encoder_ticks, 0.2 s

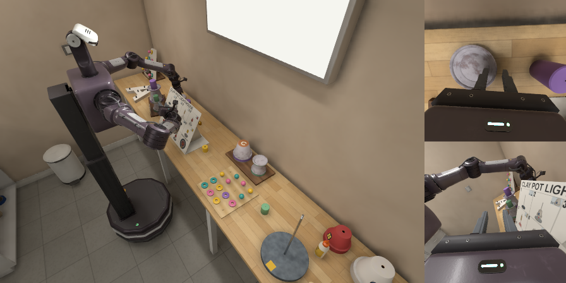R joints 83 74 -121 126 12 34 86, 374 -39 275, 8 100 -3, 90 -9 -42, 33. L joints 86 28 -123 47 -50 17 112, 658 320 38, 17 -2 -98, -12 -99 0, 32. Torso joints 788. Base. Camera 12 -1211 1034, 38 63 -68, 84 -55 -4
2998,2888,673,3485,2179,2438,3025,33,3030,2371,644,2587,1476,2238,3320,32,788,0,0,2048

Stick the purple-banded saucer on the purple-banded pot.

2998,2888,673,3485,2179,2438,3025,33,3014,2359,643,2564,1483,2244,3315,0,788,0,0,2048
